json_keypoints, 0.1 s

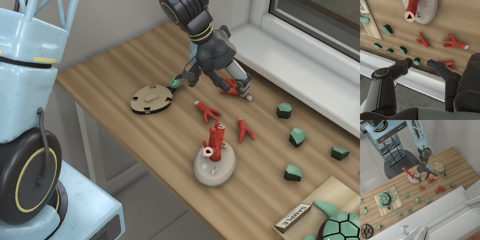R 684 13 158, 29 -35 -89, 14 94 -32, 36, tips 0 -31 176, 30 122 159, 0 28 178, -30 124 157. Base. Camera -104 -457 945, 55 45 -71, 64 -77 1
{"arm": {"points": [648.5, 55.1, 265.3, 679.9, -12.7, 167.4, 687.6, 39.6, 149.5], "thumb": [0.0, -30.6, 176.0], "index": [30.3, 122.2, 159.3], "middle": [0.0, 28.5, 177.8], "ring": [-30.3, 124.5, 157.2]}, "base": [0.0, 0.0, 0.000]}

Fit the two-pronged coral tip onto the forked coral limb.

{"arm": {"points": [662.0, 40.8, 263.6, 695.8, -17.6, 160.4, 694.7, 36.4, 144.8], "thumb": [0.0, -31.2, 176.0], "index": [30.3, 125.5, 156.0], "middle": [0.0, 28.4, 177.3], "ring": [-30.3, 123.9, 157.3]}, "base": [0.1, 0.0, 0.000]}
